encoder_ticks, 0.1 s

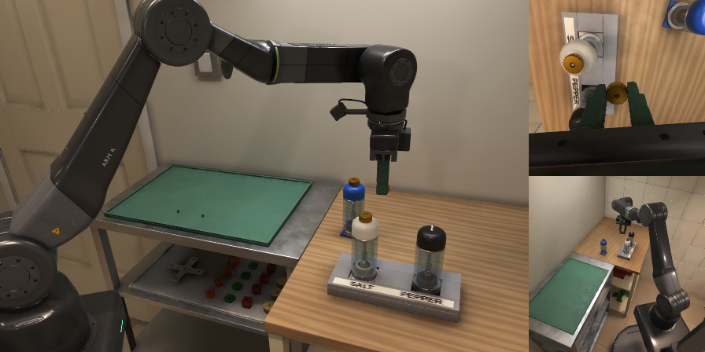R joints -12 50 48 0 82 -141, 708 72 203, 0 0 -100, 45 89 0, 23. Torso joints 475. Base. Camera 364 -651 603, 14 89 -43, 98 -19 -7
1910,2619,2595,2047,2980,440,23,475,0,0,2048

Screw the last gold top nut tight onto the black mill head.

1960,2650,2537,2047,3004,307,0,475,0,0,2048
